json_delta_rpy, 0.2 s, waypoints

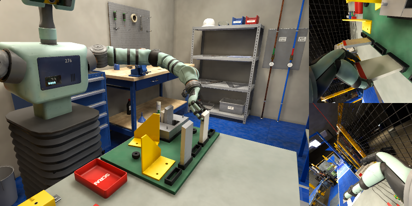R 388 -234 523, 82 57 -8, 57 -82 -2, 81, tips 13 -10 103, 18 89 104, 3 90 105. L 664 217 132, 71 0 -71, 0 100 0, 35, tips 13 -7 105, 13 -72 106, 6 -37 57. Base. Camera 880 -461 401, -53 80 -30, 83 55 0

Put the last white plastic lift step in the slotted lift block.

{"right": {"position": {"x": -0.3, "y": 0.0, "z": 0.1}, "rotation": {"roll": 0.1, "pitch": 0.0, "yaw": 0.0}}, "left": {"position": {"x": -3.6, "y": 0.4, "z": 24.2}, "grip": 0.25, "thumb": {"thumb_x": 0.4, "thumb_y": -14.1, "thumb_z": -1.2}, "index": {"index_x": 0.7, "index_y": 13.7, "index_z": -1.1}, "middle": {"middle_x": 0.0, "middle_y": 0.0, "middle_z": -1.5}}}
